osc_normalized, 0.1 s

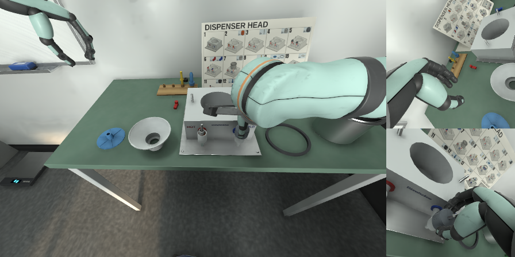R 521 -64 107, -1 0 -100, 97 -25 -1, 33, tips 12 16 104, 21 61 105, 6 62 106. L 529 311 286, 0 0 -100, -91 42 0, 26, tips 12 -20 104, 21 -58 106, 5 -58 106. Base. Camera 257 16 393, 65 14 -75, 15 -99 -5

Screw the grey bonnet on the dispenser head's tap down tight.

[0.000, 0.000, 0.000, 0.004, 0.002, 0.326, 0.04, 0.001, -0.011, 0.000, 0.000, 0.016, 0.000, 0.000, 0.019, 0.001, 0.000, 0.000, 0.000, 0.000, 0.000, 0.000, 0.35, 0.000, 0.000, 0.000, 0.000, 0.000, 0.000, 0.000, 0.000, 0.000, 0.000, 0.000, 0.000]
